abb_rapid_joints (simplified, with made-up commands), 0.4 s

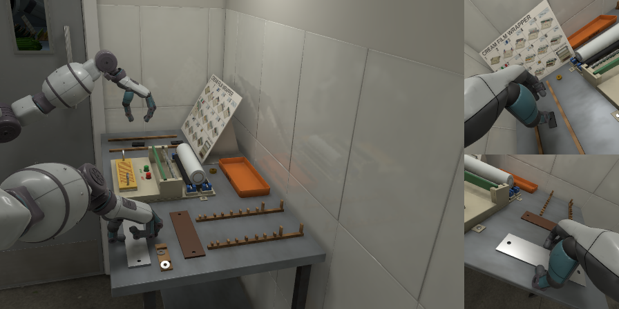R joints 72 58 -93 120 19 -53 90, 573 -155 803, 0 21 -98, 100 0 0, 30, tips 24 23 135, 24 94 137, 9 54 93. L joints 28 33 16 106 37 -86 -4, 645 513 937, -1 -1 -100, -100 0 1, 40, tips 22 -28 153, 34 -88 154, 9 -88 154. Torso joints 519. Base. Camera 523 -1140 1476, 28 88 -39, 96 -28 5
T_ROB_R: MoveAbsJ [72.2,57.9,-92.5,120.3,18.6,-53.4,89.8], v10, fine, tool0;
T_ROB_R: g_MoveTo 30.2;
T_ROB_R: Set_thumb [24.2,23.5,134.8];
T_ROB_R: Set_index [24.0,93.7,136.5];
T_ROB_R: Set_middle [9.0,54.4,92.6];
T_ROB_L: MoveAbsJ [27.6,33.0,16.3,106.1,36.7,-86.3,-3.9], v10, fine, tool0;
T_ROB_L: g_MoveTo 39.7;
T_ROB_L: Set_thumb [21.5,-28.1,153.0];
T_ROB_L: Set_index [33.7,-88.1,154.5];
T_ROB_L: Set_middle [8.9,-88.2,154.0];
Set_torso [519.2];
Set_base [0.0,0.0,0.0];

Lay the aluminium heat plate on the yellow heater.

T_ROB_R: MoveAbsJ [72.4,57.9,-92.4,120.5,18.8,-53.6,89.7], v10, fine, tool0;
T_ROB_R: g_MoveTo 14.3;
T_ROB_R: Set_thumb [24.0,26.4,135.5];
T_ROB_R: Set_index [25.0,89.4,134.9];
T_ROB_R: Set_middle [9.0,54.5,88.7];
T_ROB_L: Set_thumb [21.6,-28.7,153.0];
T_ROB_L: Set_index [33.7,-87.4,154.4];
T_ROB_L: Set_middle [8.9,-87.8,154.2];
Set_base [0.0,0.1,0.0];
